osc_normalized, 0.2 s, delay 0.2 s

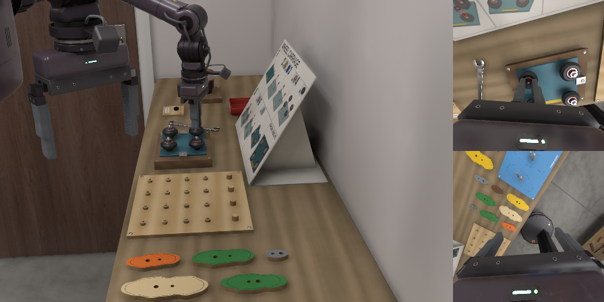R 374 -261 312, 0 0 -100, -74 -68 0, 110. L 433 469 63, 0 0 -100, -20 -98 0, 12. Base. Camera 589 -913 571, -5 92 -39, 100 4 -2

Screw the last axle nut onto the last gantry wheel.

[0.000, 0.000, 0.000, 0.000, 0.000, 0.000, -1.00, 0.000, 0.000, 0.000, -0.002, -0.002, -0.640, 0.83, 0.000, 0.000, 0.000]
